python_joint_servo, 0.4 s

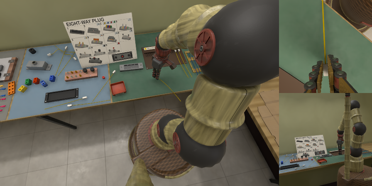R joints 24 -16 33 120 0 43 -46, 360 -146 64, 0 0 -100, -38 93 0, 9. Torso joints 29. Base. Camera 28 161 736, 37 -20 -91, -47 -88 0
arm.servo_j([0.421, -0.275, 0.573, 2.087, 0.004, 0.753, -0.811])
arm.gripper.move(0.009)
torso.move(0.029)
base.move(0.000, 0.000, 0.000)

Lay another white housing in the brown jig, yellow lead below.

arm.servo_j([0.453, -0.335, 0.450, 2.037, 0.004, 0.987, -0.802])
arm.gripper.move(0.007)
